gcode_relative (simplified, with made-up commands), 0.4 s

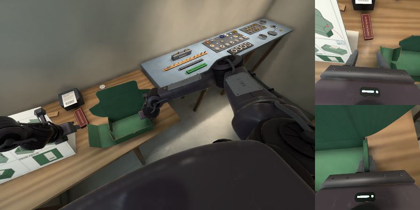R 500 -123 32, 46 0 -89, 0 -100 0, 9. L 496 264 156, 50 0 -87, 2 -100 1, 56. Base. Camera 120 -26 695, 52 -23 -82, -41 -91 0

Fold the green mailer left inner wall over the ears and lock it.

T1 G91 G1 X0.6 Y-0.9 Z-0.5 A0.0 B0.0 C0.0 S0.0
T2 G91 G1 X0.8 Y-0.5 Z-0.1 A0.2 B-0.2 C-0.2 S56.2
